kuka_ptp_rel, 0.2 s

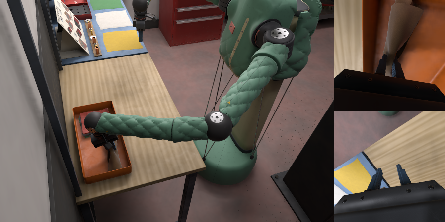R joints 87 67 -87 128 -91 91 -103, 599 -306 1062, 0 0 -100, 26 96 0, 40. L joints 77 39 -88 69 90 -93 -60, 904 328 891, -25 0 -97, 97 -1 -25, 16. Torso joints 732. Base. Camera 966 1176 2011, -25 -65 -72, -95 31 5

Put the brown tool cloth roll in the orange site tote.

L: PTP_REL {A1 0.02, A2 -1.62, A3 -0.04, A4 -3.25, A5 1.26, A6 -2.49, A7 -1.36}
L: GRIP(9.0)
